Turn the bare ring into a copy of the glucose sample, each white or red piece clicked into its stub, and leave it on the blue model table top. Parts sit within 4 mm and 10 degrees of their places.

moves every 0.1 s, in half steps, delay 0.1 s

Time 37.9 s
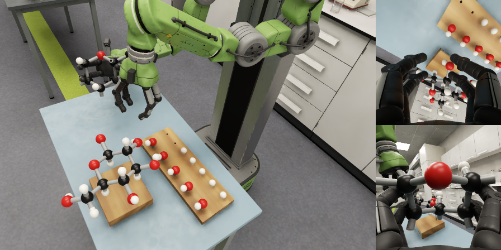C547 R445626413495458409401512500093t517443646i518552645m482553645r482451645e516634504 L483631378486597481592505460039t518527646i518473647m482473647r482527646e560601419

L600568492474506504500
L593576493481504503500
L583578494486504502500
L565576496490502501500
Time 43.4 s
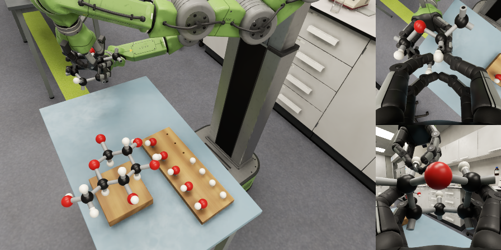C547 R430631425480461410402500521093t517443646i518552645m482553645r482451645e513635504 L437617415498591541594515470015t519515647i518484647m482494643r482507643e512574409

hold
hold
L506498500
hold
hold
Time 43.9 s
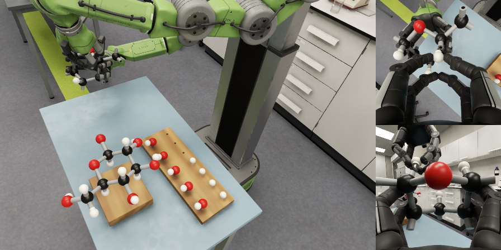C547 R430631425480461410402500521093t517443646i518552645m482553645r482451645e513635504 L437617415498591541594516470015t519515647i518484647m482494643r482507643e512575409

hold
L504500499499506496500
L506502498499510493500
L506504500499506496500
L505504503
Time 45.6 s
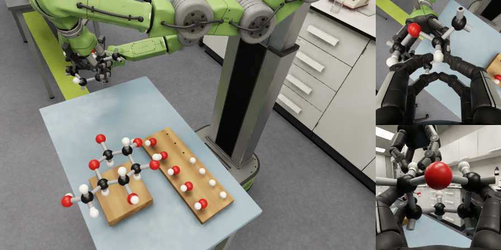C547 R430631425480461410402500521093t517443646i518552645m482553645r482451645e513635504 L438620417503591541593512466014t519515647i518484647m482494643r482507643e511574410

L505506509t500469480i500543471m500532476r500468476
L508510512t500468480i500544470m500533476r500467476
L508512515t500469481
L507514517i500544471r500468477
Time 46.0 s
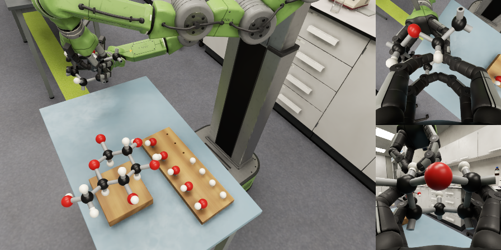C547 R430632426481460410402500521093t517443646i518552645m482553645r482451645e513635504 L439621418503591541593513466012t518513645i518485646m482495642r482505642e511576411

L507518517
L509518519
L509516516t500470482i500545470
hold
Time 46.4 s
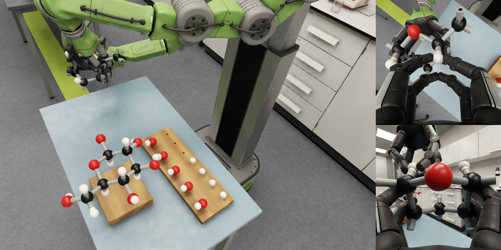C547 R430633427481460410402500520093t517443646i518552645m482553645r482451646e512635504 L439622420503591541593513466012t518513645i518485646m482495642r482505642e512577412

R501486489
hold
L506512510
L504506505
L503500497
L503496495
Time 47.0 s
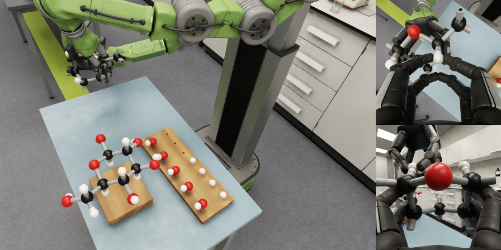C547 R430632426482459410402500520093t517443646i518552645m482553645r482451645e512634504 L439622419503591541593513466012t518514645i518485646m482495642r482505642e512576411

L502492490
L502492490
L502492490
hold
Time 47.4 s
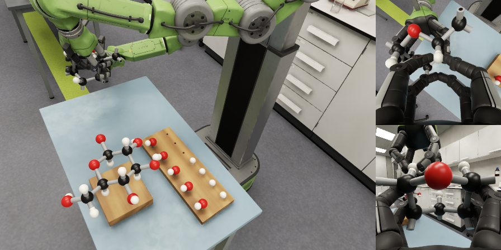C547 R429631425481460410402500521093t517443646i518552645m482553645r482451645e513634504 L439621417503591541593512466012t518513645i518485646m482495642r482505642e511575411

hold
hold
L504496499t500476488i500536479m500526484r500474484
Lt500492497i500514495m500510496r500491496
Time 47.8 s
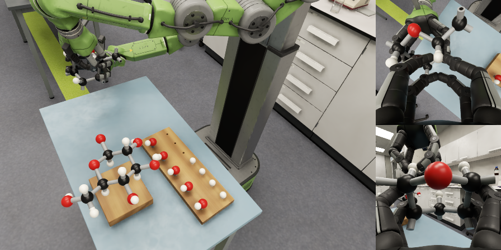C547 R430631425480461410402501522093t517443646i518552645m482553645r482451645e513635504 L439620417503591541593512466012t518513645i518485646m482495642r482505642e511575410

Lt500501500i500500501m500500501r500501500
L503494495t500501500i500499500m500499500
L501484483t500501499i500499499m500499499r500501499
L504474468496502501500t500502499i500498499m500498499r500501499
L522480449487504506500t500506500i500494500m500491501r500508501
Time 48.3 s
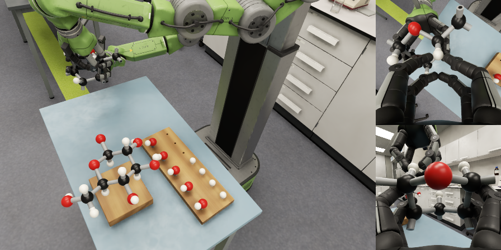C547 R430631425480461410402500521093t517443646i518552645m482553645r482451645e513635504 L438619415503591541593512466016t518515646i518484647m482493643r482507643e511573409

L544496435478506508500t500511501i500490500m500484502r500516503
L570520434470508511500i500491500m500484503r500516503
L585536439464510513500t500506501m500488502r500512503
L594544444461512516500r500507501
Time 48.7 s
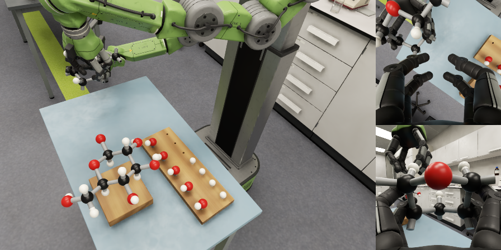C547 R429631425480461410402500521093t517443646i518552645m482553645r482451645e513635504 L446619402498597526591512460034t518525646i518475646m482480645r482520645e519576409

L596546448459512514500m500496501r500504501e606568530
L598550451460512511500
L601552451462510512500
L604554452465510512500
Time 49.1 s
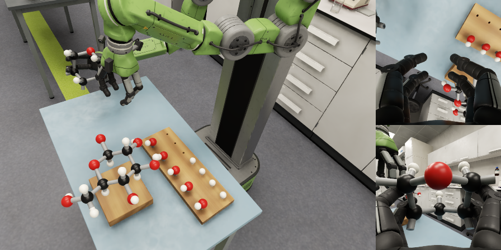C547 R430631425481461410402500521093t517443646i518552645m482553645r482451645e513634504 L467629390488599497586509449039t518527647i518473646m482473646r482527646e543592415

L605554453468508509500
L608554453474506507500
L607554452480506507500
L605556453483504505500
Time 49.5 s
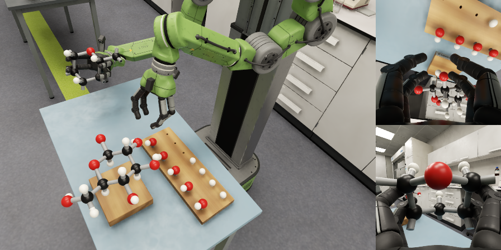C547 R430631425481461410402500521093t517443646i518552645m482553645r482451645e513634504 L489640379479595476582504442039t518527647i518473646m482473647r482527646e569606423

L602556456487502503500e586520544
L592556459491502502500
Re500500500 L577554467493500501500e546522540
L552550478e528522529
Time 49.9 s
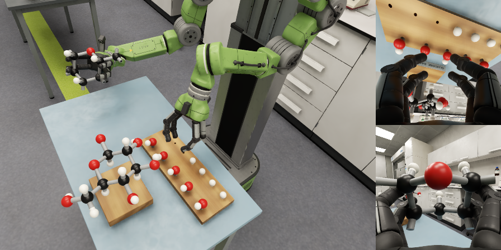C547 R430631425480461410402500521093t517443646i518552645m482553645r482451645e513634504 L513654368474591468580501440039t518527647i518473646m482473647r482527646e590614435

Re501502502 L528546489e514516517
L513532497
hold
hold
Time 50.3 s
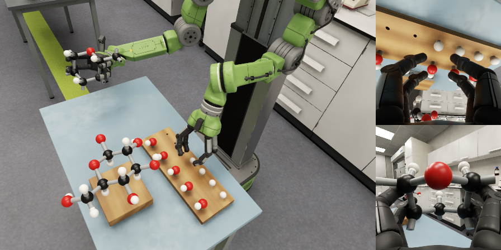C547 R430631425480461410402500521093t517443646i518552645m482553645r482451645e513635504 L518662366475591466580500440039t518527647i518473646m482473647r482527646e592616437

hold
hold
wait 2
L500500500
L501500502
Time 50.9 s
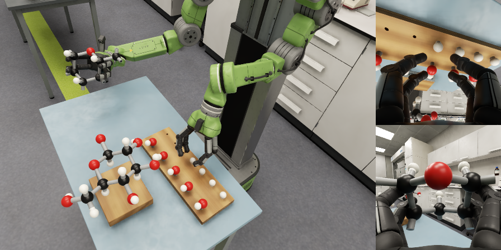C547 R430631425480461410402500521093t517443646i518552645m482553645r482451645e513635504 L518662366475591466580500440039t518527647i518473646m482473647r482527646e592616437

hold
hold
L501524502t500496500i500503500m500504500r500496500
L501544502t500491500i500509500m500509500r500491500
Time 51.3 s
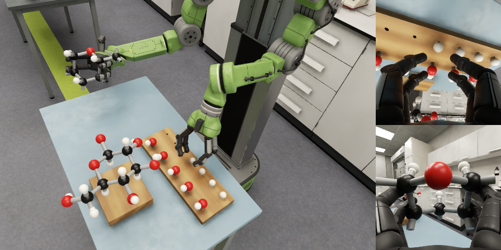C547 R430631425480461410402500521093t517443646i518552645m482553645r482451645e513635504 L518662366475591466580500440039t518527647i518473646m482473647r482527646e592616437

L501534502t500488500i500512500m500512500r500488500
L501512502t500488500i500512500m500512500r500488500
Lt500499499i500502499m500502499r500498499
Lt500496498i500506498m500506498r500494498
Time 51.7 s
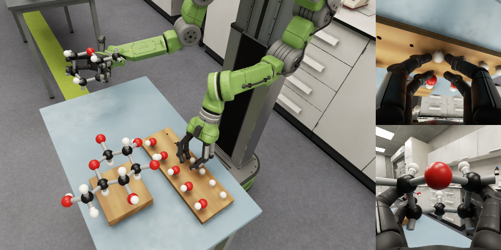C547 R430631425480461410402500521093t517443646i518552645m482553645r482451645e513635504 L518669366475591466580500440017t518516647i518483647m482484647r482516647e592617437

Lt500492497i500511496m500509496r500491496
Lt500491497i500512496m500511496r500489496
Lt500491497i500512496m500509497r500491497
Li500513495
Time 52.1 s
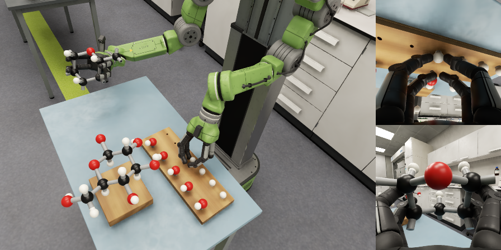C547 R430631425480461410402500521093t517443646i518552645m482553645r482451645e513635504 L518669366475591466580500440015t518515646i518484646m482493643r482507643e592617438

R503498500500498497500 Lt500491497
R509498495501492492500 L501496502
R515498490500484484500 L501490502
R522500486499476477500 L501478502
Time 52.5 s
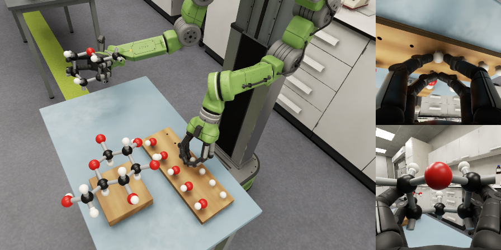C547 R430631425482462410402503519093t517443646i518552645m482553645r482451645e513635504 L518669366475591466580500440015t518515646i518484646m482493643r482506643e592617438

R528502481501470470500 L498466501501502502500
R536502477504464462500 L487450506
R540504476507460454500 L472440514
R543506476512458450500 L449430524501500504500
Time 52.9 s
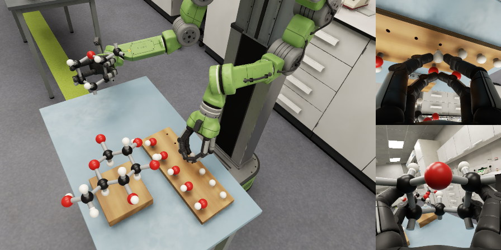C547 R436632420494465406403526497093t517443646i518552645m482553645r482451645e511634503 L517661367474591467579501439015t518515646i518484646m482493643r482506643e592616437

R544508477513458448500 L431428534502500506500
R544510477518458447500 L423426543505502509500
R544512480521460448500 L425426547508502512500
R543514486525462446500 L426426552508502515500
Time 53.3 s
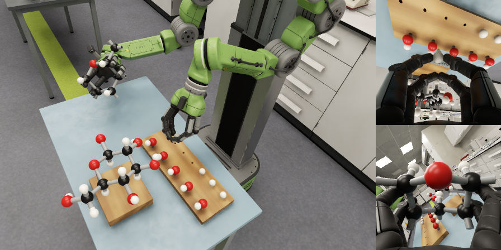C547 R446635415512475404426562474093t517443646i518552645m482553645r482451645e509634502 L503646374470590468579505439015t518515646i518484646m482493643r482506643e585614430

R543516489528464447500 L428428558509502519500
R542514490530466450500e492496497 L431424558511504522500e467484489
R539514493532470451500e488494492 L434424558512504526500
R531514496530476458500e488494492 L436426561515504529500
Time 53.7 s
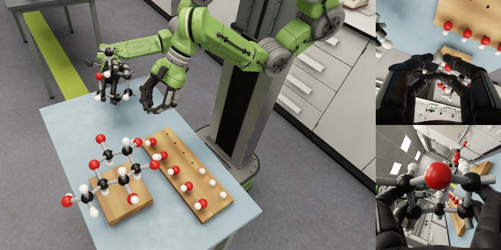C547 R457639412532487406470592477093t517443646i518552645m482553645r482451645e507633500 L484628387456586475576521439015t518515646i518484646m482493643r482506643e574610426

R527512498526480466500e489496494 L439424564516506531500
R523508499522486473500e493498495 L442424564515506532500
R516506500517490480500e495498497 L443428563514504531500
R508502501509494492500e495498497 L447440557512504526500
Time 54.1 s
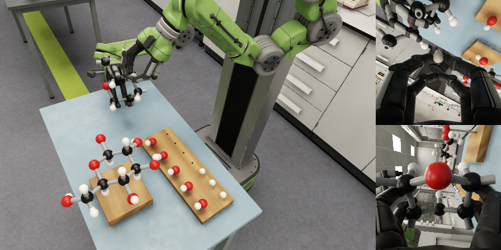C547 R462642411542495409494599492093t517443646i518552645m482553645r482451645e506632499 L471613399439577484568541440015t518515646i518484646m482493643r482506643e570609425

L450456549510504521500
R501498502500500500500 L457484533506502513500
L468508515504502507500
L484512506
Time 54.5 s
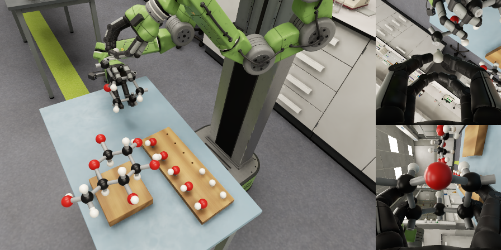C547 R463642411544497410498600496093t517443646i518552645m482553645r482451645e505632499 L459604410428569490560555442015t518515646i518484646m482493643r482506643e563609426

hold
hold
hold
R503498500
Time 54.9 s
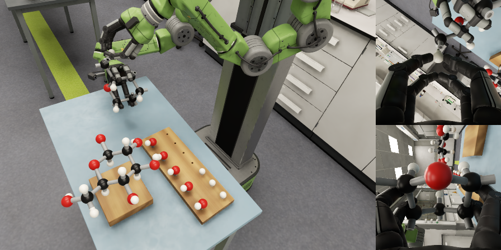C547 R463643411544497410498600496093t517443646i518552645m482553645r482451645e505632499 L456605410427568491559556442015t518515646i518484646m482493643r482506643e562610426

hold
L502498499
hold
hold
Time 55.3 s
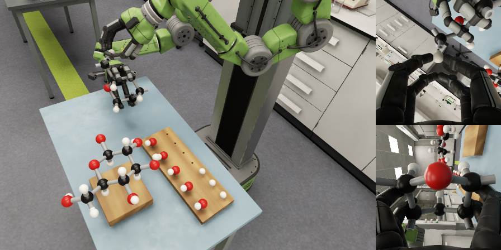C547 R463643411544497410498600496093t517443646i518552645m482553645r482451645e505632499 L456605410427568491559556442015t518515646i518484646m482493643r482506643e562610426

L503500500
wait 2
L504500499498498501500
L505504496
L503506497
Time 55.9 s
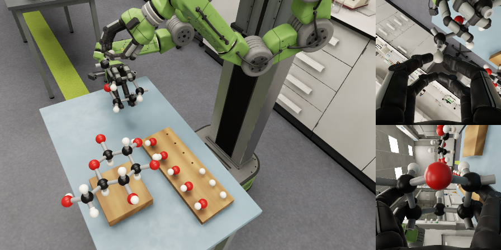C547 R463643411544497410498600496093t517443646i518552645m482553645r482451645e505632499 L456606410427567490559556442015t518515646i518484646m482493643r482506643e563610426

L501506502
L498506504
L497506503
L497504503
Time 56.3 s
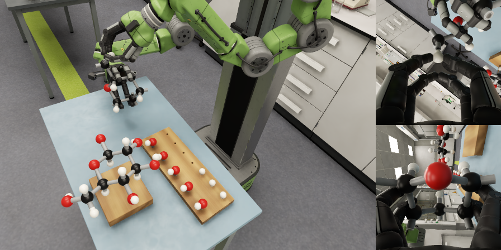C547 R463642411544497410498600496093t517443646i518552645m482553645r482451645e505632499 L456608410427567490559556442015t518515646i518484646m482493643r482506643e563611426

L498504501
L500506503
L500506503
hold
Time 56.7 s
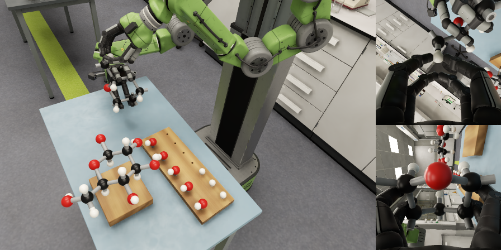C547 R463643411544497410498600496093t517443646i518552645m482553645r482451646e505632499 L455609410427567490559556442015t518514646i518484646m482493643r482506643e563612426

hold
hold
L500502503t500483492i500523489m500515492r500486492
L498504504t500473485i500537479m500528482r500472482
L495508504t500469481i500543472m500532476r500468476
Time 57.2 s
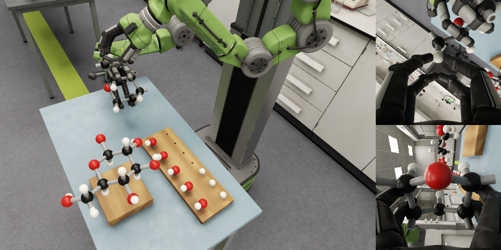C547 R463643411544497410498600496093t517443646i518552645m482553645r482451646e505632499 L455610411427567490559556442014t518514646i518484646m482494643r482506643e563612426

L495512504t500469481i500543472m500532476r500467476
R502498499 L494516505r500468477
L492520507m500532477
L492520507t501470482
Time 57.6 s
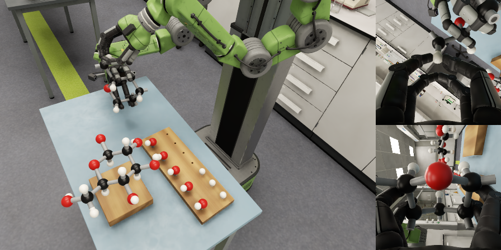C547 R463643412544495410501600495093t517444646i518552645m482553645r482451645e505632499 L453611411426567490559556442012t518513645i518484645m482495642r482505642e562612426

L492520507
hold
L498516504
R505488496
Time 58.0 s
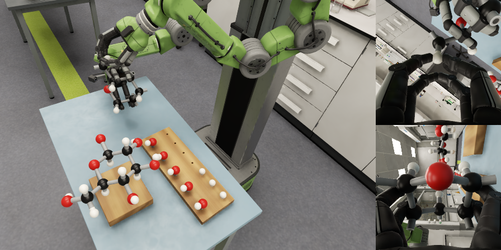C547 R463644412544494410503600495092t517444646i518553645m482553645r482451645e505632499 L452612412426567490559556442012t518512645i518484645m482495642r482505642e562613426

hold
L498516504
L495520504
L494522505
hold
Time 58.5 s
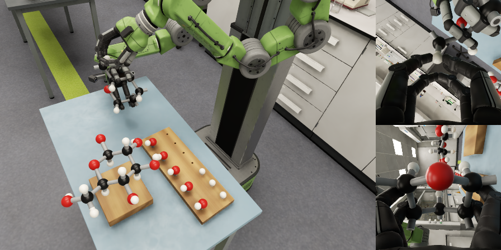C547 R463644412543493410504600494092t517445646i518553645m482554645r482451645e505632499 L452612412426567491558557442012t518512645i518484645m482495642r482505642e562613426

hold
hold
L506508500
L511498498
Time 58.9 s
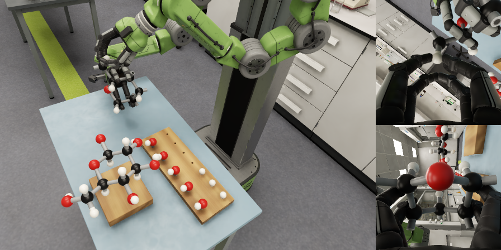C547 R463644412543493410504600494092t517445646i518553645m482554645r482451645e505632499 L451613412426567491558556442012t518512645i518484645m482495642r482505642e562613426

L514492495
L514488495
L513486497
L511488498
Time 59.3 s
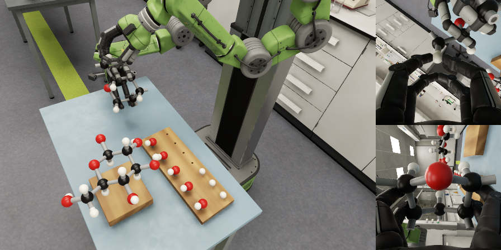C547 R463642411544496410499600495092t516444646i518553645m482553645r482451645e505632499 L454610411427567491559556442012t518512645i518484646m482495642r482505642e563612426

L509492498
hold
hold
L504496502t500476488i500535481m500525484r500475484
Lt500492497i500513496m500509496r500491496
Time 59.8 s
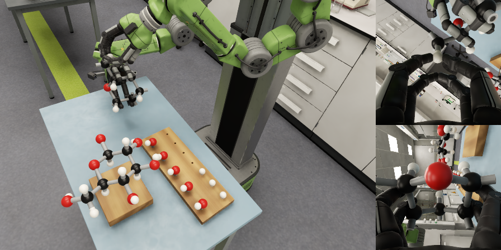C547 R463642411544497410497600495093t516444646i518552645m482553645r482451645e505632499 L455609411427567490559556442013t519513645i518484646m482495642r482505642e563612426

Lt500501500i500499500m500500501r500500501
L504494499i500499500m500499500r500501500
L513480494t500501499i500499499m500499499r500501499
L525462486t500502500i500498500m500499499r500501499
L540448479499500498500t500507500i500494500m500491501r500509501
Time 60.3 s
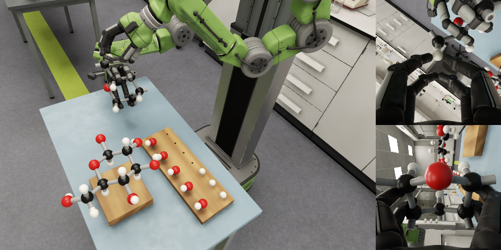C547 R463643411544497410498600496092t516444646i518553645m482553645r482451645e505632499 L456608410427567490559556442015t519514645i518483646m482493643r482507643e563611426

L555438478t500512501i500488501m500483503r500517503
L582442487499500496500t500513501i500487500m500480503r500520503
L605454496496500493500i500492500m500484502r500516502
L619478505495500491500t500505500
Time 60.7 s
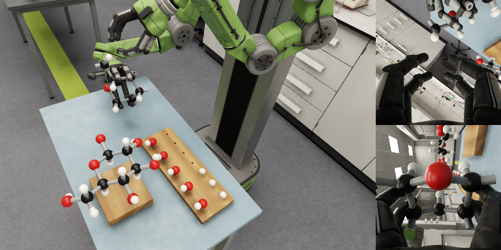C547 R463643411544497410498600496092t516444646i518553645m482553645r482451645e505632499 L468596406427568490560555441037t519526646i518473647m482479645r482521645e567607425

L621502511495500491500i500499500
Re499500498 L614532509494500487500e588518521
Re500498500 L602560501493500483500e574536521
Re500496500 L575588488491500481500e562542520
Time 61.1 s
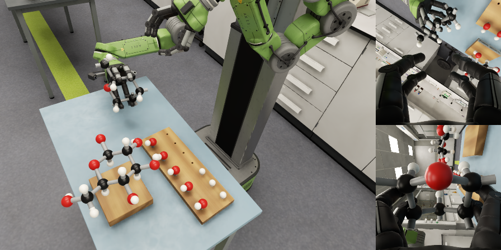C547 R463642411544497410498600495092t516444646i518553645m482553645r482451645e505632499 L494596408432572487563549439045t519530646i518469646m482470646r482530646e585609429

L547606475492500478500
L518614463489500475500
L493612456488500474500
L473608451488500474500
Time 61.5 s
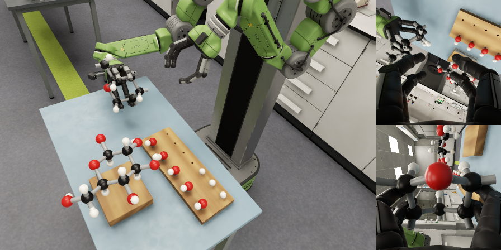C547 R463643411544497410498600496092t516444646i518553645m482553645r482451645e505631499 L505617403443580482569535436045t519531646i518469646m482470646r482530646e596617434

L461604449486500475500
L450598448486500475500
L445592450487500476500
L446580454489500481500
